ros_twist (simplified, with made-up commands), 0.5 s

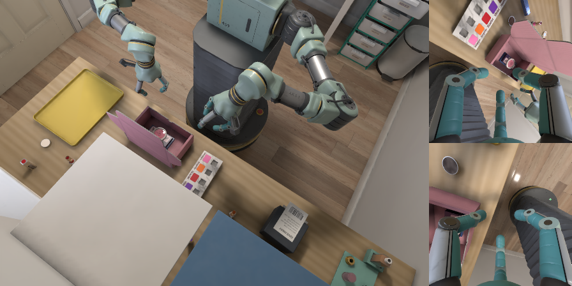R 460 -147 113, 0 0 -100, -98 17 0, 58, tips 0 -37 146, 32 19 147, -32 18 146. L 512 142 232, 34 -37 -87, 87 -22 43, 50, tips 0 33 147, 28 -17 147, -28 -16 147. Base. Camera 872 332 1035, -35 -15 -92, -54 84 7

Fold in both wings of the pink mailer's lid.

right_twist: {linear: {x: 0.153, y: -0.027, z: 0.086}, angular: {x: 0.34, y: -0.18, z: 0.57}}
right_gripper: {position: 0.048}
right_thumb: {thumb_x: 0.000, thumb_y: 0.008, thumb_z: 0.001}
right_index: {index_x: -0.005, index_y: -0.004, index_z: 0.000}
right_middle: {middle_x: 0.006, middle_y: -0.003, middle_z: 0.000}
left_twist: {linear: {x: 0.187, y: 0.001, z: -0.023}, angular: {x: -0.06, y: 0.15, z: -0.42}}
left_gripper: {position: 0.049}
left_thumb: {thumb_x: 0.000, thumb_y: 0.000, thumb_z: 0.000}
left_index: {index_x: 0.000, index_y: 0.000, index_z: 0.000}
left_middle: {middle_x: 0.000, middle_y: 0.000, middle_z: 0.000}
cmd_vel: {linear: {x: 0.000, y: 0.000}, angular: {z: 0.000}}
